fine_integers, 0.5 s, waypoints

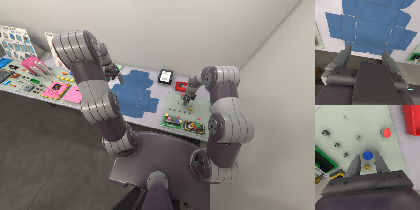R 479 -97 45, -1 0 -100, 94 -34 -1, 42. L 417 417 212, 0 0 -100, 0 -100 0, 94. Base. Camera 7 18 753, 48 12 -87, 24 -97 0
47917,-9662,4475,-25713,-17983,145,4174,41687,41719,21227,31397,-2,-30,9400,0,0,0

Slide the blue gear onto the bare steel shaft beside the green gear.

47934,-9702,3653,-25721,-17980,119,4174,41697,41720,21221,31406,-2,-17,9400,7,0,6
